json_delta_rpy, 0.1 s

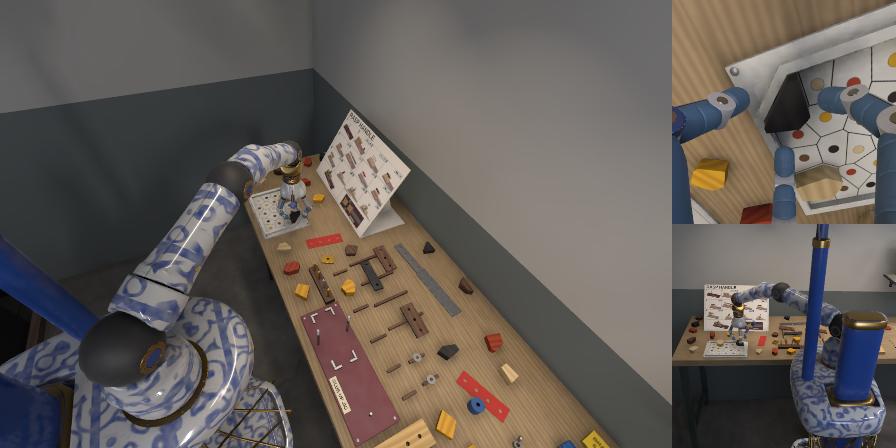R 495 463 49, 1 -1 -100, -65 76 -1, 57, tips 0 -37 146, 32 18 146, -31 19 146. Base. Camera 260 -296 842, 32 60 -74, 90 -43 4

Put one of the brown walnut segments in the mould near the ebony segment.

{"arm": {"position": {"x": 11.0, "y": -19.2, "z": -0.1}, "grip": 0.41}}
